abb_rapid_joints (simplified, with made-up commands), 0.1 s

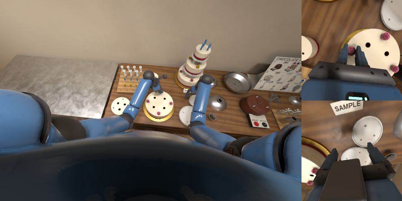R joints 11 15 93 0 -108 -11, 515 -300 110, 0 0 -100, 0 -100 0, 94. L joints -20 16 91 21 -92 128, 530 -30 134, 11 -42 -90, -97 -25 0, 25. Torso joints 710. Base. Camera 91 7 854, 42 5 -90, 11 -99 0
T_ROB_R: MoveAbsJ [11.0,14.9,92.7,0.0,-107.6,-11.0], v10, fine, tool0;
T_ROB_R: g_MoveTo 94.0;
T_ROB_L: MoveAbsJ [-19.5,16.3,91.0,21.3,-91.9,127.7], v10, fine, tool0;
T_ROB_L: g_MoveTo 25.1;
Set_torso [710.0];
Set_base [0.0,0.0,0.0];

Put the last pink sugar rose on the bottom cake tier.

T_ROB_L: MoveAbsJ [-19.5,16.0,89.8,21.3,-90.5,127.1], v80, fine, tool0;
T_ROB_L: g_MoveTo 20.3;
Set_base [0.0,0.1,0.0];
